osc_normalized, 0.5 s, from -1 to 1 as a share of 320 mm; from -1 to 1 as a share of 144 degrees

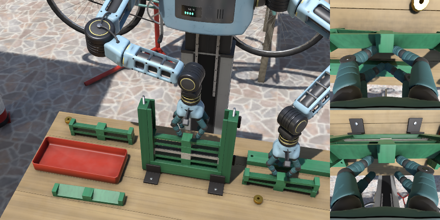R 412 9 942, 0 0 -100, 0 -100 0, 42, tips 19 -29 131, 19 29 131, -19 29 131, -19 -29 131. L 415 320 821, 3 2 -100, 1 -100 -2, 25, tips 19 20 130, 19 -21 131, -19 -6 125, -19 5 126. Base. Camera 1393 150 1987, -70 -16 -69, -21 98 -2

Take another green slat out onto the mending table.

[-0.002, -0.008, 0.000, 0.000, 0.000, 0.000, 0.41, 0.000, 0.016, 0.000, 0.000, -0.013, 0.000, 0.000, -0.008, 0.000, 0.000, 0.011, -0.001, 0.000, -0.001, 0.003, 0.000, 0.000, 0.000, 0.80, 0.000, 0.049, 0.023, 0.003, -0.082, 0.050, 0.000, -0.038, 0.023, 0.000, 0.037, 0.023, 0.000, 0.000, 0.000]
